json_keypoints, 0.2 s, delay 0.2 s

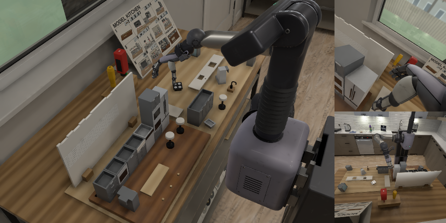R 497 -291 229, 1 34 -94, 100 -1 1, 73, tips 13 -4 105, 18 82 105, 4 82 106, -10 83 102. Base. Camera -6 547 993, 37 -62 -69, -88 -48 -4
{"arm": {"points": [495.6, -332.5, 341.9, 450.4, -291.1, 228.7, 543.5, -291.9, 229.6], "thumb": [12.7, -3.6, 104.6], "index": [17.7, 82.0, 105.4], "middle": [3.6, 82.1, 105.6], "ring": [-10.3, 82.6, 102.2]}, "base": [0.0, 0.0, 0.000]}

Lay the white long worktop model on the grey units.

{"arm": {"points": [507.3, -436.4, 281.5, 461.9, -409.4, 164.0, 555.5, -410.7, 164.8], "thumb": [12.8, -4.0, 104.6], "index": [17.7, 82.3, 105.4], "middle": [3.6, 82.6, 105.6], "ring": [-10.2, 83.1, 102.2]}, "base": [0.0, 0.1, 0.000]}
